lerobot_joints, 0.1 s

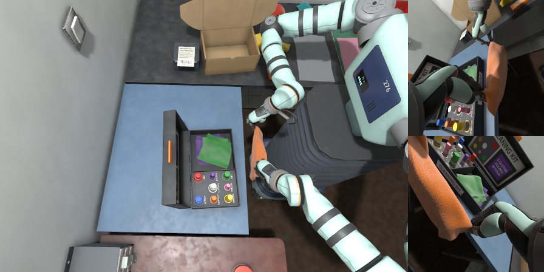R joints 65 31 -76 119 67 -111 125, 382 0 74, -9 -1 -100, 98 17 -9, 0, tips 11 34 105, 19 41 105, 5 37 105. L joints 63 84 -77 130 80 -38 21, 388 202 118, 0 0 -100, -57 82 0, 0, tips 11 -31 104, 18 -40 105, 4 -34 103. Torso joints 265. Base. Camera 601 379 870, -2 -39 -92, -100 1 2
{"right_j1.pos": 64.9, "right_j2.pos": 30.9, "right_j3.pos": -76.3, "right_j4.pos": 119.3, "right_j5.pos": 66.6, "right_j6.pos": -110.7, "right_j7.pos": 124.7, "right_grip.pos": 0, "right_thumb_x.pos": 11.2, "right_thumb_y.pos": 34.3, "right_thumb_z.pos": 104.7, "right_index_x.pos": 19.3, "right_index_y.pos": 41.2, "right_index_z.pos": 105.2, "right_middle_x.pos": 4.6, "right_middle_y.pos": 37.3, "right_middle_z.pos": 105.2, "left_j1.pos": 63.0, "left_j2.pos": 84.5, "left_j3.pos": -77.0, "left_j4.pos": 129.7, "left_j5.pos": 79.9, "left_j6.pos": -37.8, "left_j7.pos": 21.2, "left_grip.pos": 0, "left_thumb_x.pos": 11.4, "left_thumb_y.pos": -31.4, "left_thumb_z.pos": 104.4, "left_index_x.pos": 18.1, "left_index_y.pos": -40.4, "left_index_z.pos": 105.0, "left_middle_x.pos": 4.0, "left_middle_y.pos": -33.6, "left_middle_z.pos": 102.8, "t1.pos": 264.7, "forward.pos": 0.0, "left.pos": 0.0, "turn_left.pos": 0.0}

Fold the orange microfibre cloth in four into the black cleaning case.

{"right_j1.pos": 64.9, "right_j2.pos": 30.9, "right_j3.pos": -76.3, "right_j4.pos": 119.3, "right_j5.pos": 66.7, "right_j6.pos": -110.7, "right_j7.pos": 124.7, "right_grip.pos": 0, "right_thumb_x.pos": 15.3, "right_thumb_y.pos": 58.0, "right_thumb_z.pos": 93.8, "right_index_x.pos": 15.7, "right_index_y.pos": 25.9, "right_index_z.pos": 97.5, "right_middle_x.pos": 4.4, "right_middle_y.pos": 31.1, "right_middle_z.pos": 101.3, "left_j1.pos": 63.0, "left_j2.pos": 84.5, "left_j3.pos": -77.0, "left_j4.pos": 129.7, "left_j5.pos": 79.9, "left_j6.pos": -37.8, "left_j7.pos": 21.2, "left_grip.pos": 1, "left_thumb_x.pos": 15.3, "left_thumb_y.pos": -55.6, "left_thumb_z.pos": 93.2, "left_index_x.pos": 15.5, "left_index_y.pos": -24.3, "left_index_z.pos": 96.8, "left_middle_x.pos": 4.2, "left_middle_y.pos": -30.0, "left_middle_z.pos": 101.1, "t1.pos": 264.7, "forward.pos": -0.1, "left.pos": 0.0, "turn_left.pos": 0.0}
